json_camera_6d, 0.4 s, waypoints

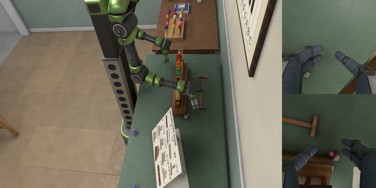R 377 71 1683, 34 69 64, 7 66 -75, 51, tips 0 -35 146, 12 34 147, -12 34 147. L 213 -297 2087, 14 64 76, -19 -74 65, 25, tips 0 22 145, 12 -21 147, -12 -21 147. Base. Camera 1481, -14 -64 -76
{"right": {"position": [0.377, 0.071, 1.683], "rotation": [0.938, -0.299, -0.174, 0.071, 0.658, -0.750], "gripper": 0.051, "thumb": [0.000, -0.035, 0.146], "index": [0.012, 0.034, 0.147], "middle": [-0.012, 0.034, 0.147]}, "left": {"position": [0.213, -0.297, 2.087], "rotation": [-0.972, 0.234, -0.013, -0.186, -0.735, 0.652], "gripper": 0.025, "thumb": [0.000, 0.022, 0.145], "index": [0.012, -0.021, 0.147], "middle": [-0.012, -0.021, 0.147]}, "base": [0.000, 0.000, 0.000]}

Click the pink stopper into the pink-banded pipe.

{"right": {"position": [0.344, 0.110, 1.694], "rotation": [0.900, 0.168, -0.403, -0.390, 0.722, -0.571], "gripper": 0.052, "thumb": [0.000, -0.035, 0.146], "index": [0.012, 0.034, 0.147], "middle": [-0.012, 0.034, 0.147]}, "left": {"position": [0.213, -0.298, 2.087], "rotation": [-0.972, 0.234, -0.013, -0.186, -0.735, 0.653], "gripper": 0.026, "thumb": [0.000, 0.022, 0.145], "index": [0.012, -0.021, 0.147], "middle": [-0.012, -0.021, 0.147]}, "base": [0.000, 0.000, 0.000]}
